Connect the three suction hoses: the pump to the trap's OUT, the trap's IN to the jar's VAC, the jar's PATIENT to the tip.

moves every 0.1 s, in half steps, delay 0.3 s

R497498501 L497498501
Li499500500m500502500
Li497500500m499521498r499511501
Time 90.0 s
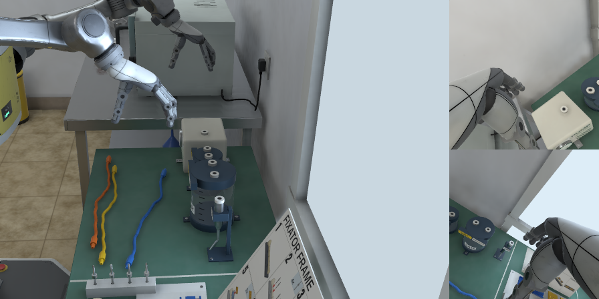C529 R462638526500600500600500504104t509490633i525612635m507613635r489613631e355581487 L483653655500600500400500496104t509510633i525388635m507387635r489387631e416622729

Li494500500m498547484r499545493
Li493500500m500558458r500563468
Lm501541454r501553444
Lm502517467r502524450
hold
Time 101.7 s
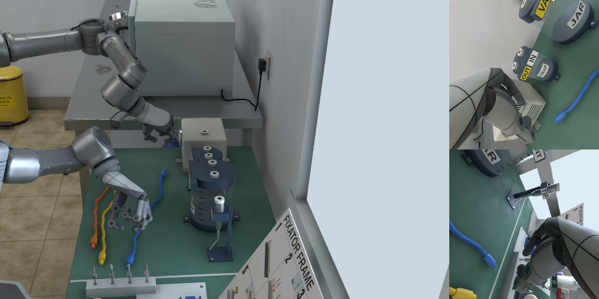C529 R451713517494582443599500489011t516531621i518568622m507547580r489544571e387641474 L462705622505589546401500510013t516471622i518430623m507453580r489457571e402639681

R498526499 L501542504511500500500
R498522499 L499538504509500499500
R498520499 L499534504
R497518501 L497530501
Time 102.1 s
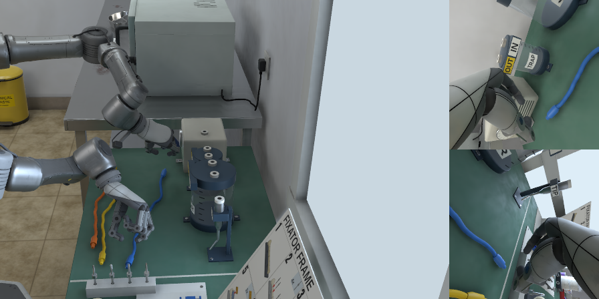C529 R452720517494582443599500490014t516529622i518572623m507547580r489544571e388646475 L463718624505583555400500510014t516471622i518428624m507453580r489457571e404646676

R497512501 L499522502
R498506499 L497512501
hold
hold
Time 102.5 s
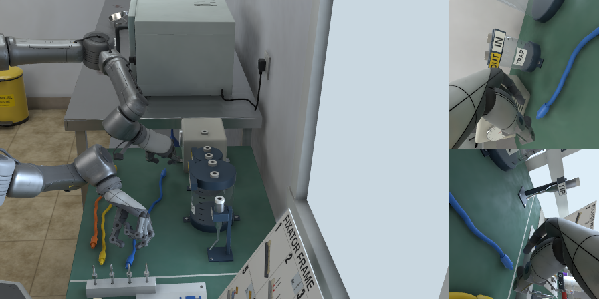C529 R452725517494582443599500490014t516529622i518572623m507547580r489544571e388649476 L463725625506582557401500510014t516471622i518428624m507453580r489457571e405649675

hold
hold
hold
R496496499 L498496499
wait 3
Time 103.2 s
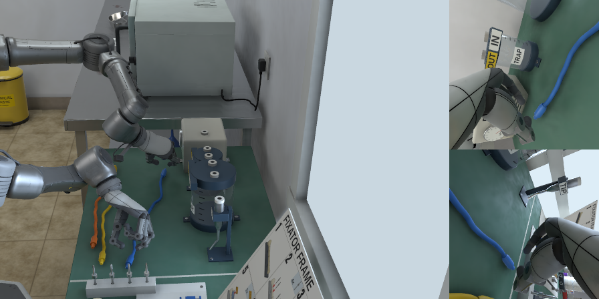C529 R452725517494582443599500490014t516529622i518572623m507547580r489544571e388649476 L463725625506582557401500510014t516471622i518428624m507453580r489457571e405650675

R497516501 L496516499e499522496
R499534502 L496534499
R500540500e504522512 L498538499
R500534500t500502500i500499500 L498532499t500498500i500502500
R498526499t501505500i501495500 L498526499501500498500t501495500i501505500
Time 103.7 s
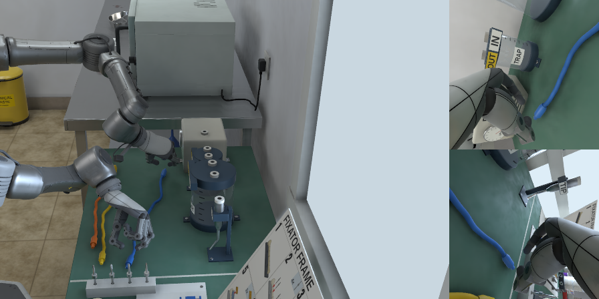C529 R451726517494582443599500490014t516529622i518572623m507547580r489544571e388650476 L463726625506582557400500510014t516471622i518428624m507453580r489457571e405651675

R496518501t501505500 L498518499
Rt501505500i501495500 Lt501495500i501505500
R497504501t501505500i500495500 L496504501t501495500i501505500
Rt501505500 Lt501495500
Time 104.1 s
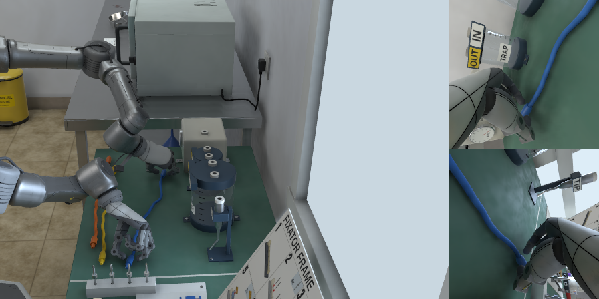C529 R452735517494582443599500489010t517532622i518569623m507547580r489544571e388655478 L463735625506582557400500510009t517468622i518431624m507453580r489457571e405656673

Rt501505500i501495500 Lt501495500i501505500
Rt500501500i500499500 Lt500496499i500504499
Rt501509497i502491496m500500498r500500499 Lt501488495i502513494m500500497r500500498
Rt502518492i504482491m500500496r500500497 Lt502479491i504522488r500500497
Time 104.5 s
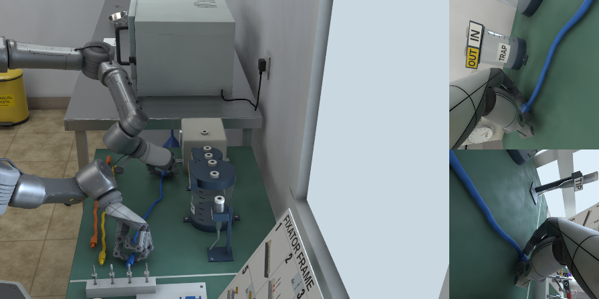C529 R452735517494582443599500489004t517537623i518567624m507547580r489544571e388655478 L463735624506582557400501510003t517463622i518433624m507453580r489457571e405656673

Rt503525488i505477486r500500497 Lt502477489i505523486m500500496r500500497
Rt502523489i503478488m500500497r500500497 Lt502477489i504523487m500500497r500500497
Rt503523489m500500497r500500497 Lt502477489m500500497r500500497
Rt502523489m500500497r500500497 Lt502477489m500500497r500500497
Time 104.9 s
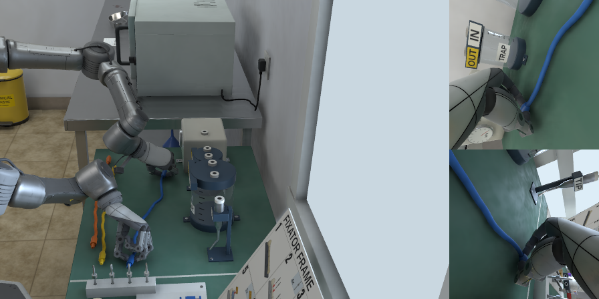C529 R452735517494582443599500489001t518539622i521565623m507547577r489544569e388655478 L463735625506582557400501510001t518461622i520435623m507453578r489457569e405656673

R496500501t503523489m500500497r500500497 L496502501t502477490m500500497r500499497
R491482501504498499500t503523489m500500497r500501497 L493488502496500499500t502477490m500500497r500499497
R489458502510498495500t503523489m500500497r500501497 L489470502491502497500t502477490m500500497r500499497
R489438507519498490500t503521491i502480490m500500497r500501497 L487454506481502489500t502479490i503520489m500500497
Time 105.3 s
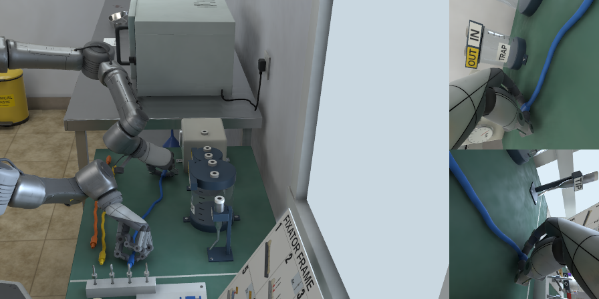C529 R452735517494582443599500489000t518539622i521565622m507547574r489544565e388655478 L463735625506582557400501510001t518461622i520435623m507453574r489457565e405656673

R488432510524498487500t502516494i501485493m500500497r500501497e477468458 L487448512472500484500t502484494i502515493m500500497r500499498
R492434516528500487500t502512496i501489496m500501497e478472462 L492448516468500482500t501488495i501511495m500499497r500499498
R497436520528500487500t502513495i502488495r500501499e478478467 L495450519467500484500t501486494i502514494r500499499
R501442522528500487500t502512495i501489495m500502499r500501499e480484472 L497452520467498484500t501487495i501513494m500498499r500498499
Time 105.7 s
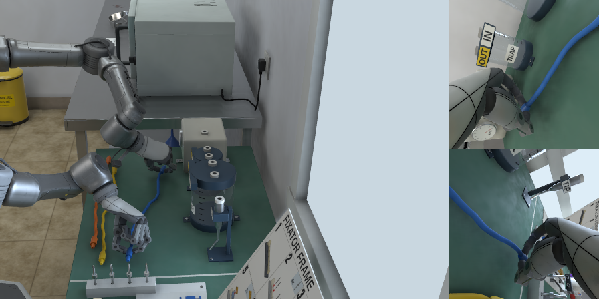C529 R450726518500588452599495491001t518539622i519565623m507547570r489545562e384649470 L461728625512587548401508510001t518461622i519435623m507453570r489455562e401652683

R504444525531500486500t502511496i502490496m500501500e480488474 L499452521467496484500t502485494i503514494m500499500
R505446527530502487500i502490496e487492483 L500452523467496484500t501488495i502511495
R505450527530502487500e490498486 L502450524467496486500t501489496i502510496
R508454531530502487500r500500501e491504488 L504454525467494486500t501488495i501511495
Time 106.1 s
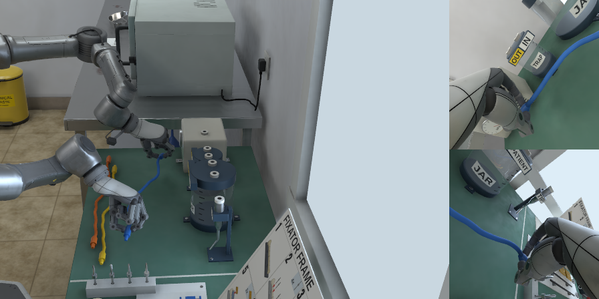C529 R450713524509596472599487489002t518539622i519565623m507549567r489546560e379645463 L461718628523594525403523506002t518461622i519435623m507451567r489453560e392648697

R511454534530504487500e494506494 L508452524467492486500t501489496i501510496
R512460538529506489500 L509456522466490488500t501489496
R513462541529506489500 L510456520466488488500t501489496
R516464544529506489500 L512458519468486488500t501489495
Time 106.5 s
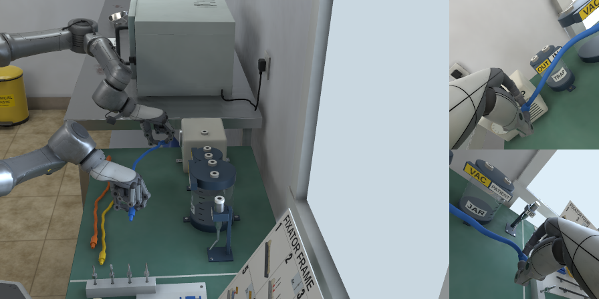C529 R453702532518598494597481484002t518539622i519565623m507549567r489547560e377645460 L463707633533594503406534494002t518461622i519435623m507451567r489453560e383645708

R517468548529508489500e513518517 L514458516467486490500t501489495
R518470551531510492500e517518523 L517460512469484491500t501489495
R518472555531510492500t502512495i501489495e520526528 L522462510469484491500t501489496
R522476557529510491500t502515494i502486494e522530533 L524466509469482493500
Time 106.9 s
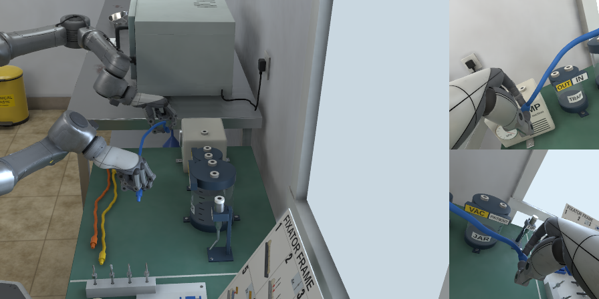C529 R456695541525596512595478476002t518539622i519565623m507549567r489547560e378647461 L465699636541590485410538479002t518461622i518435624m507451567r489453560e378644712

R523476561529510491500t503517493i503484492e526528541 L527466508469482493500
R524480562531512492500t503519491i504482490e524536545 L528472506470482494500t501488495i502512494r500501501
R526482563530512494500t503522490i504480489e525536549 L530476505470480495500t502485494i503514493
R528484563530512494500t503524488i502478487e525534554 L535480504470480495500t501486495i502513494
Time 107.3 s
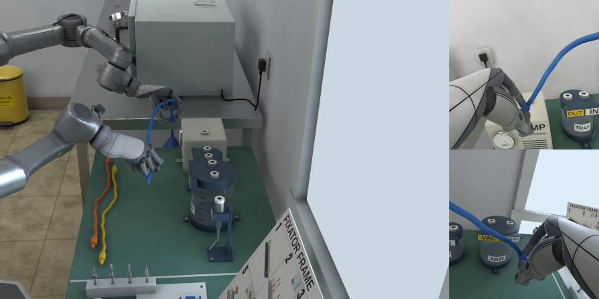C529 R462688556533588533590480462002t518539622i519565623m507549567r489547560e384653469 L472690638550581468417534456002t518461622i518435624m507451567r489453560e375645714

R528486563530512494500t504523489e524536558 L535486502469480497500t501488495i502511495
R531488562530512494500t504523489e519540558 L537490503471480498500t501485494i502514494
R534494559529512496500t504524489e518538562 L537496503470480500500t502483493i503516492
R537498556531512496500e516538563 L537506503470478500500t502480491i504518490
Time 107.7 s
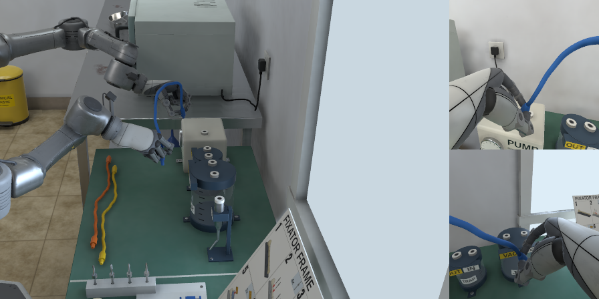C529 R469684571541577549586486450001t518539622i520565623m507549567r489547560e389660481 L480685639558570458426524438002t518461622i519435623m507451567r489454560e377649712

R539502552531512496500e513538564 L537512503472478501500t502483493i503516492
R541508545527512497500 L533520501475480504500t502481492i503518491
R541512538522510497500 L527526501480484503500t502482492i500517491
R535516526513506498500 L517528500487490502500t501485494i498515493r500499499
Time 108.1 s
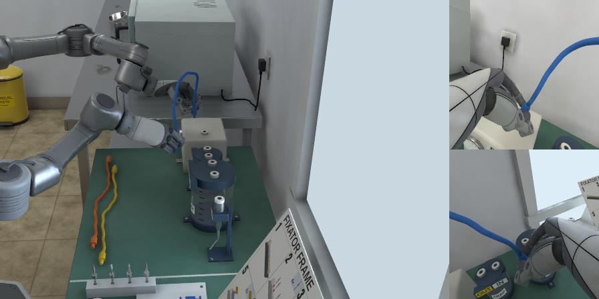C529 R478683585547564561580497441001t518539622i519565623m507549567r489547560e392668494 L489685640565560453437507423001t518461622i522435623m507451567r489454560e382655708

R528516512 L506522500t501490496i493510495
R514508503 L501510498501500498500i500510495
Rt504522490i503481490
Rt503517493i502486493m500500499r500500499
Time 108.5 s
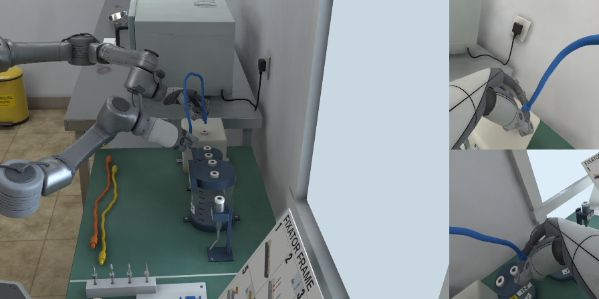C529 R487686593551555566577505436001t518539622i519565623m507549567r489547560e393673504 L495691641568555451445495417002t518461622i519435623m507451567r489453560e384660704

R497498497t503511496i501491496r500501499
Rt503511496r500500499
Rt503511496
Rt503511496m500500501
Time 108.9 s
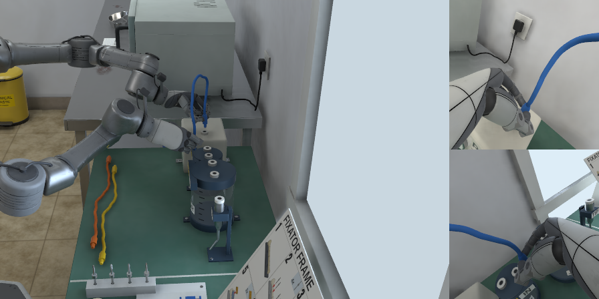C529 R488686593551555566577505436002t518539622i519565623m507549567r489547560e393673504 L495692641568555452444496417002t518461622i519435623m507451567r489453560e384661704

hold
L497496497
hold
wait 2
L498502499503500503500
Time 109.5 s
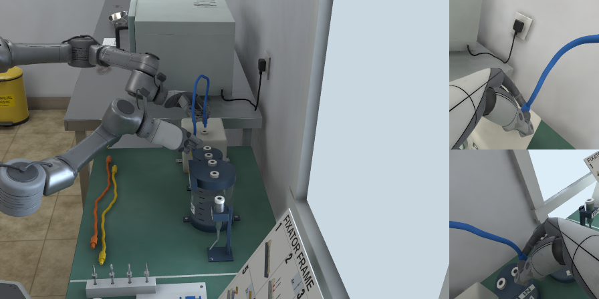C529 R488687593551555566577504436002t518539622i519565623m507549567r489547559e393673504 L495692641568555452444496417002t518461622i519435623m507451567r489453560e384661704

L498506499505500508500
L497508497505500508500
L499510497504500506500
L498510499
L496506499502500501500
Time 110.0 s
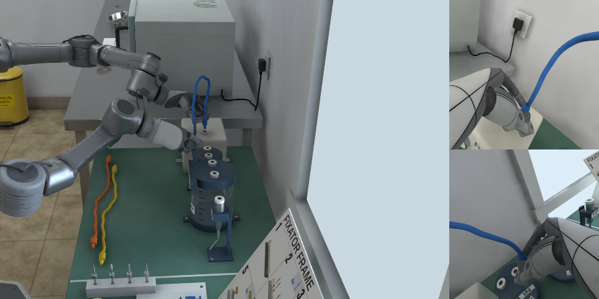C529 R488687593551555566577504436002t518539622i519565623m507549567r489547559e393673504 L495694641566559453445496417002t518461622i519435623m507451567r489453560e385660703

L496506499
L497506497
Rt503511495i501490496r500500501 L499506497
L498506499
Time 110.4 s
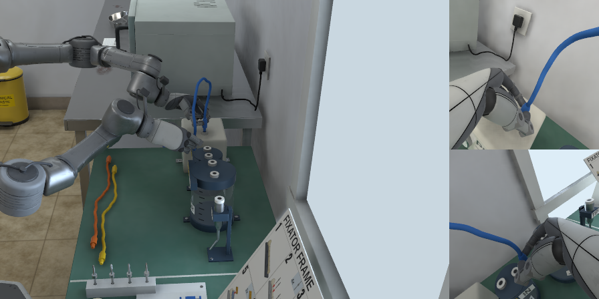C529 R488686593551555566577504436002t518539622i519565623m507549567r489547559e393673504 L495696641565561454445496417002t518461622i519435623m507451567r489453560e385660703

Lt502487495i502511495r500501501
Lt502485494i502513494
Lt502482493i503515493
Lt503480491i504518491
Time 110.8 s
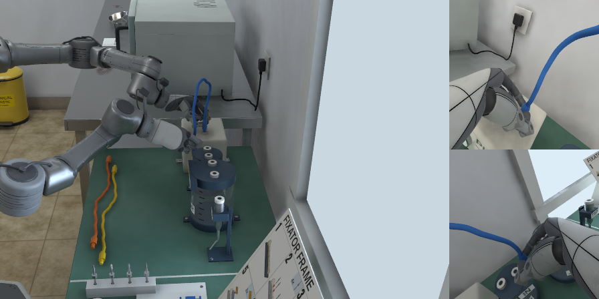C529 R488686593551555566577504436002t518539622i518565623m507549567r489547560e393673504 L495697641565561454445496417002t518461622i519435623m507451567r489453560e385661703

L498504499t504474488i505523487
L498510499t505468482i503529480
L501516503t505467482
L500524500t505467482
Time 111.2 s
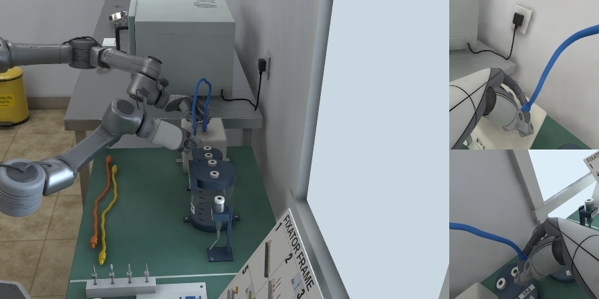C529 R488686593551555566577504436002t518539622i518565623m507549567r489547560e393673504 L495697640565561454444496417001t518461621i526437623m507451567r489454560e385661703

L498524499t506466481
L497528501t506466481
L499532502t504467482i506530479
Lt504467482
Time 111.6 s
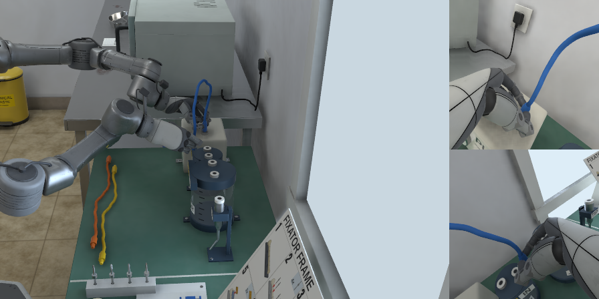C529 R488686593552555566577504436002t518539622i518565623m507549567r489547560e393673504 L495699641565560454444497417002t518462622i519436623m507451567r489454560e385662702

L499526502t504467482
L496510501t504467482
L496500499t504467482
L494494498t504467482
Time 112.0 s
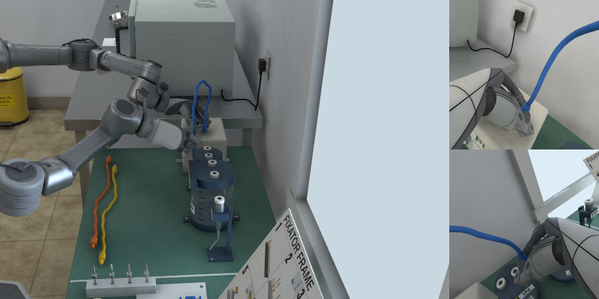C529 R488686593551555566577504436002t518539622i518565623m507549567r489547560e393673504 L495700641565560454444496417002t518462622i520436623m507451567r489454560e385663702

L494490498t504467482
Lt504467482
Lt504467482
Lt504467482
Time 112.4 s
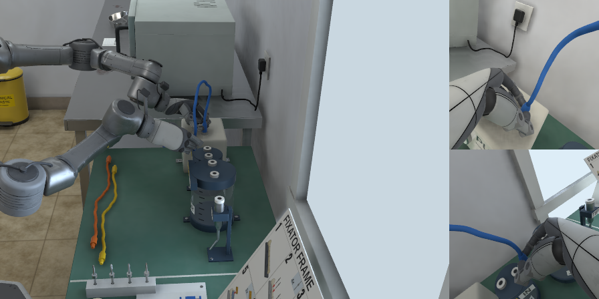C529 R489687593551555566577505436002t518539622i518565623m507549567r489547560e393673504 L495700641565561454445496417002t518462622i519436623m507451567r489454560e385662703

Lt504467481
Lt503474487i505524485
L496496499t501491497i501509496
L498498499t500501500i501500500
Li501499500
Lt500501500i500499500
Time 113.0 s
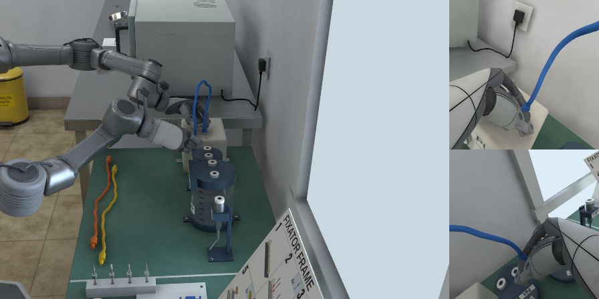C529 R488687593551555566577504436002t518539622i518565623m507549567r489547560e393673504 L495700641565561454445496417002t518461622i519436623m507451567r489454560e385662703

Li500499500
Lt500503500i500497500
Lt499507499i499494499m500501504r500501503
L496498499m500502507r500502506
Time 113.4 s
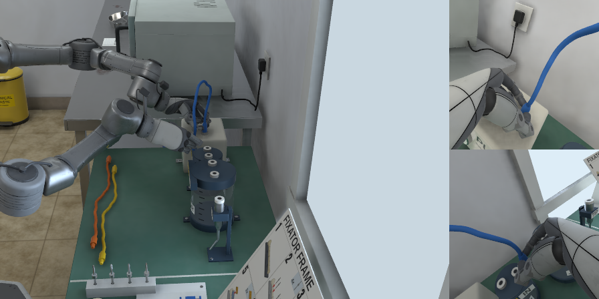C529 R488686593551555566577504436002t518539622i518565623m507549567r489547560e393673504 L495700641565561454445496417005t517464623i519434624m507451567r489454560e385662703

L485494505t500504500i499498500m500502508r500503507
L474490514t499502500i499499500m500501508r500501506
L464486523502504501500r500501505
L455482531503506503500i500499500m500499503
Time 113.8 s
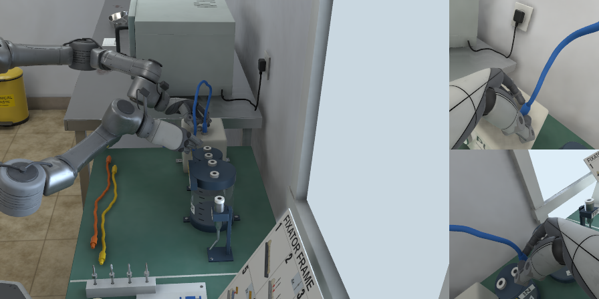C529 R488687593551555566577505436002t518539622i518565623m507549567r489547560e393673504 L494699641565561454445496417013t516470622i518428623m507453574r489456566e385662703

L453480530507514511500m500499502
R499498502 L454480526512522515500
R507498517500504500500 L451484523514524516500m500500501
R514496537501508498500e512492555 L448490520515524516500
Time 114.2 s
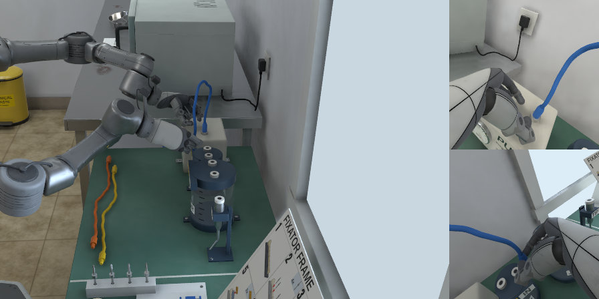C529 R488686593551555566577504436002t518539622i518565623m507549567r489547560e393673504 L485697647560564453440496420015t516471622i518427623m507453579r489457571e378656711

R521496554501512498500t503512495i502489495e514488579 L448496515515524516500
R524500564501514498500t503512495e512488598 L448504509515524516500
R522506563499514497500t503515494i502487494 L448514503518524515500
R520510556499514497500t504517493i503484493 L450518497516524514500
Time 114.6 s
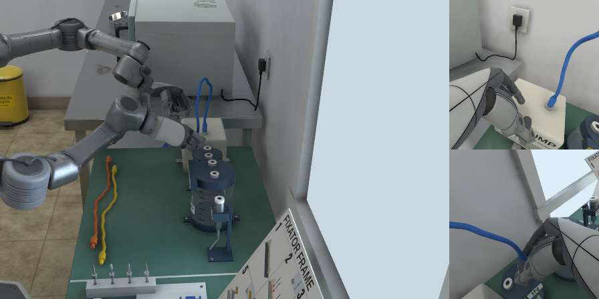C529 R492686600555555563573504432002t518539622i518565623m507549567r489547560e395672514 L474695652543576451428497431015t516471622i518427623m507453580r489457571e370647718

R514520539501510498500t504519491i504482491 L456520493515522512500
R507526522500506500500t504522490i504480490 L464518493514518509500
R502518507t504520491i502481490 L479510494509512505500
Rt504517493i499483491
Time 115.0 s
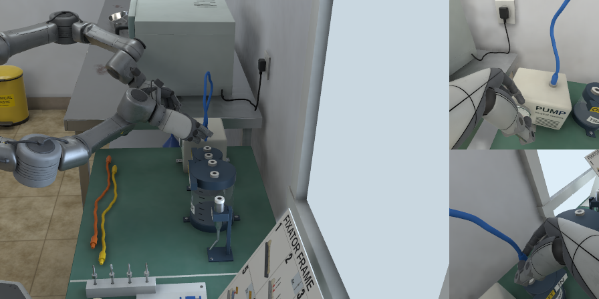C529 R497689613561554558567503426001t518539622i521565623m507549567r489547560e395671533 L463700652527585455417497444015t516471622i518427623m507453580r489457571e366643721

Rt503513495i502489495m500500499r500500499
Rt503511496i501491496
Rt503510496i498490495
Rt504511496m500500501
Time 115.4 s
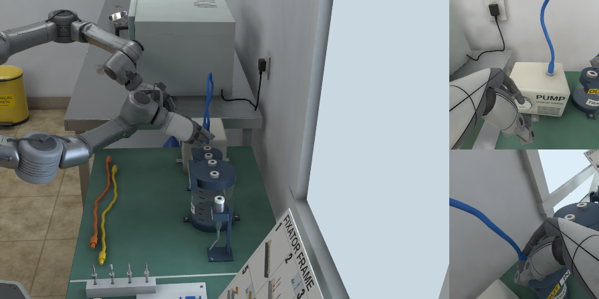C529 R498692614562555557566503425001t518540622i522565624m507549567r489547560e395672536 L460701652523587457414497449015t516471622i518427623m507453580r489457571e365643721

Rt504511496i502490496r500500501
R495496496t504511496 L497498497
Rt504511495
R497498497t504511495
